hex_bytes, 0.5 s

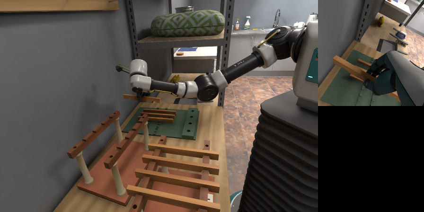R -135 384 831, -25 97 9, 30 -1 95, 8, tips 16 35 125, 21 58 125, 4 57 126, -13 56 122, -27 55 109. Base. Camera 583, -4 47 88, 100 9 0

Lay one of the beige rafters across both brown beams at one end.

8F856B69C81380381DFFF800800800800800800800800800800800800800800800800800800
